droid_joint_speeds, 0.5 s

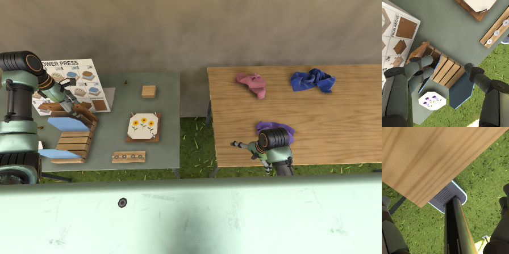R joints -22 14 121 13 -99 139, 300 -284 95, 0 -1 -100, -67 -74 1, 126, tips 0 -98 130, 12 96 133, -12 96 132. L joints 24 40 82 38 -108 25, 504 491 243, 0 0 -100, -87 -50 0, 54, tips 0 42 146, 12 -29 147, -12 -28 147. Torso joints 862. Base. Camera 115 -1 803, 45 -2 -89, -3 -100 0

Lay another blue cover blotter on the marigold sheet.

[0.00, 0.00, 0.00, 0.00, 0.00, 0.00, 0.00, 0.000, 0.000, 0.000, 0.000, 0.000, 0.000, 0.000, 0.000, 0.000, 0.24, 0.17, -0.89, -0.04, 0.44, -1.60, 0.85, 0.000, -0.038, 0.000, 0.000, 0.018, 0.000, 0.000, 0.016, 0.000, 0.000, 0.000, 0.000, 0.000]
